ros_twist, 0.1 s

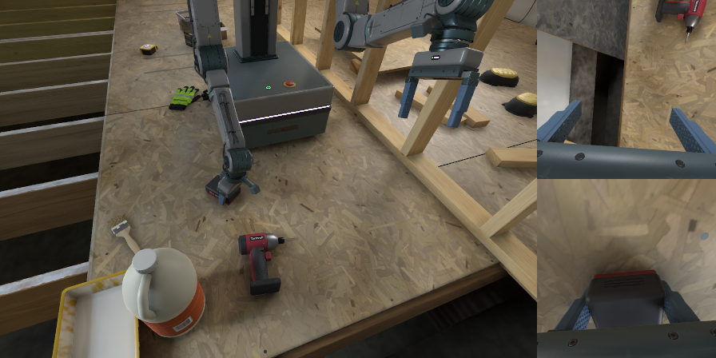R 462 -287 20, -22 -17 -96, 61 -79 0, 75. L 761 89 473, 41 -26 -87, -91 0 -42, 110. Camera 1085 -377 773, -63 25 -73, 33 94 3

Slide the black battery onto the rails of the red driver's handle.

right_twist: {linear: {x: 0.072, y: -0.030, z: 0.128}, angular: {x: 0.00, y: 0.00, z: 0.00}}
right_gripper: {position: 0.065}
left_twist: {linear: {x: 0.000, y: 0.000, z: 0.000}, angular: {x: 0.00, y: 0.00, z: 0.00}}
left_gripper: {position: 0.110}
